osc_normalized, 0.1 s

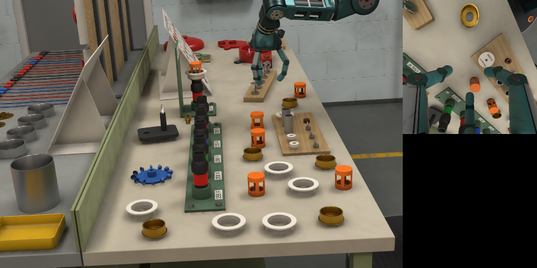R 534 -1 139, -1 0 -100, -33 94 0, 68, tips 0 -47 153, 35 20 153, -35 20 153. Base. Camera 763 1870 668, -1 -94 -35, -100 3 -7

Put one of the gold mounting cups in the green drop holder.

[-0.079, -0.092, -0.058, -0.003, 0.002, 0.124, 0.10, 0.000, 0.021, -0.001, 0.000, 0.000, 0.000, 0.000, 0.000, 0.000, 0.000, 0.000, 0.000]
